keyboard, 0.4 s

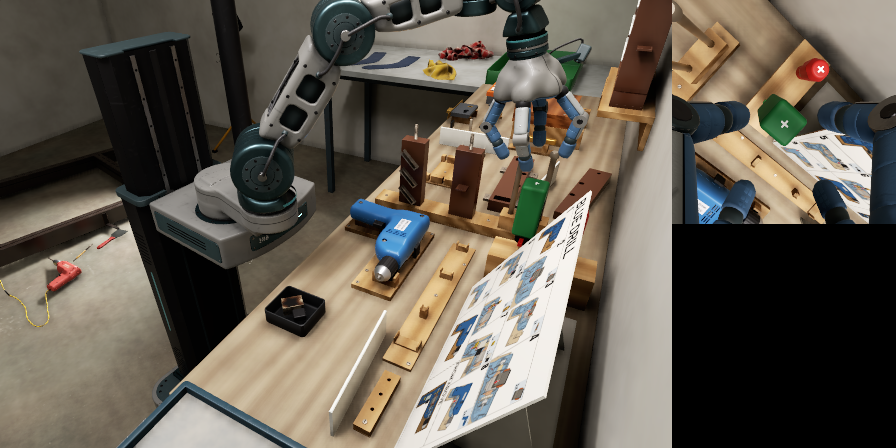R 328 334 723, 22 97 -9, -52 4 -85, 80, tips 0 -49 157, 49 0 157, 0 49 157, -49 0 157. Base. Camera 624, -2 55 83, 100 3 0

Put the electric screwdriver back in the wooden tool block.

> a47 r19 w12 k1 l8
